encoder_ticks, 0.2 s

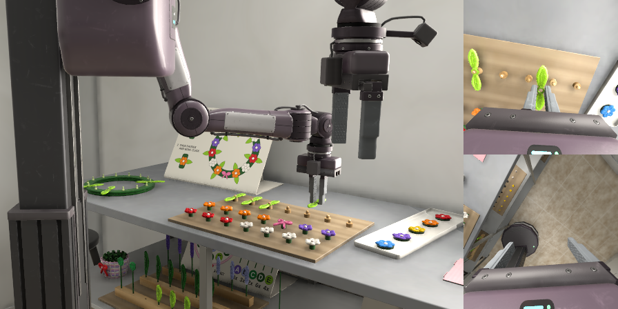R joints -30 120 23 122 -67 16 139, 393 -329 330, 0 0 -100, 0 -100 0, 110. L joints 14 2 8 75 15 -89 29, 517 303 68, 0 0 -100, 79 -62 0, 15. Torso joints 850. Base. Camera 176 -974 434, 8 98 -18, 100 -8 1
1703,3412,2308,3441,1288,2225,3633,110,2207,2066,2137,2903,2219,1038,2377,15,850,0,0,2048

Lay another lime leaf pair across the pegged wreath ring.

1703,3411,2307,3441,1288,2225,3633,110,2132,2066,2186,2992,2241,1022,2378,8,850,0,0,2048
